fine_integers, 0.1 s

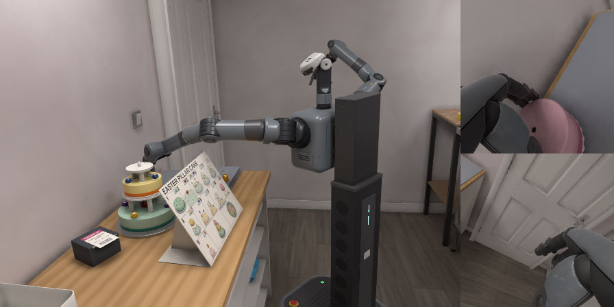R 461 -529 435, -1 0 -100, 90 43 -1, 71, tips 17 -13 122, 29 104 124, 6 43 75, -13 40 66. L 715 539 55, 2 1 -100, -99 -12 -2, 96, tips 17 13 122, 29 -106 123, 6 -107 125, -13 -40 66. Base. Camera -852 1237 671, 75 -59 -29, -64 -77 -8
46136,-52882,43479,-16774,-26494,121,7059,1685,-1341,12158,2885,10401,12418,560,4335,7473,-1313,4039,6636,71498,53871,5521,-23371,20698,-217,9600,1706,1314,12177,2906,-10598,12349,560,-10657,12469,-1312,-4035,6638,0,0,0

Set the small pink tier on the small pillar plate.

46128,-52876,43485,-16781,-26487,103,7011,1648,-1271,12203,2943,10482,12421,560,4335,7483,-1319,4041,6591,71488,53858,5514,-23369,20706,-213,9600,1706,814,12377,2806,-10098,12449,560,-10157,12469,-1318,-4034,6648,-6,0,5
